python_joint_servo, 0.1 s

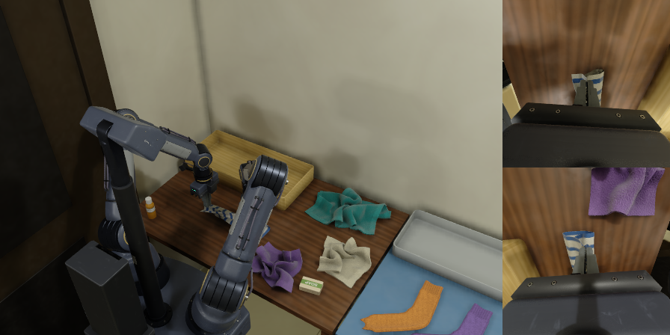R joints -20 42 8 98 -30 53 -43, 446 -33 75, 0 0 -100, -100 0 0, 2. L joints 3 32 11 108 -36 49 -58, 441 181 62, 0 0 -100, 100 -1 0, 2. Torso joints 493. Base. Camera -607 -828 1376, 62 47 -63, 57 -82 -5
right.servo_j([-0.343, 0.737, 0.144, 1.713, -0.522, 0.930, -0.746])
right.gripper.move(0.002)
left.servo_j([0.045, 0.560, 0.198, 1.880, -0.621, 0.858, -1.004])
left.gripper.move(0.002)
torso.move(0.493)
base.move(0.000, 0.000, 0.000)

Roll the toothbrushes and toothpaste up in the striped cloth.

right.servo_j([-0.345, 0.732, 0.142, 1.731, -0.525, 0.919, -0.739])
right.gripper.move(0.000)
left.servo_j([0.043, 0.553, 0.195, 1.900, -0.625, 0.845, -0.994])
left.gripper.move(0.001)
